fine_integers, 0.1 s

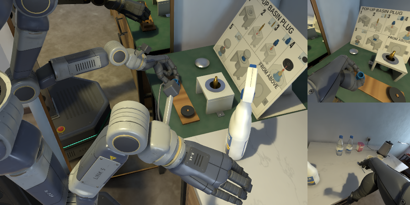R 474 -214 270, 29 23 -93, 86 -49 14, 96, tips 15 -12 123, 21 106 124, 4 106 125, -13 107 122, -28 104 102. L 435 295 48, 55 -39 -74, -58 -81 0, 8, tips 15 -30 124, 15 -63 125, 6 -43 73, -10 -40 65, -21 -39 58. Base. Camera 349 -560 866, 1 68 -73, 100 -5 -4
47384,-21391,27009,-26018,-15635,-5730,9600,1497,-1207,12305,2111,10565,12424,396,10632,12532,-1253,10669,12163,-2814,10436,10223,43497,29543,4791,26071,-8359,10098,848,1531,-2990,12417,1538,-6339,12501,650,-4338,7274,-971,-4042,6453,-2148,-3949,5815,0,0,0

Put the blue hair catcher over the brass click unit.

47370,-21390,27023,-26008,-15624,-5740,9600,1492,-1200,12307,2112,10562,12425,393,10631,12533,-1256,10666,12164,-2816,10434,10224,43575,29437,5288,26071,-8358,10101,0,1638,-4143,12165,1736,-5383,12263,650,-4336,6985,-971,-4041,6164,-2041,-3946,5577,1,2,1
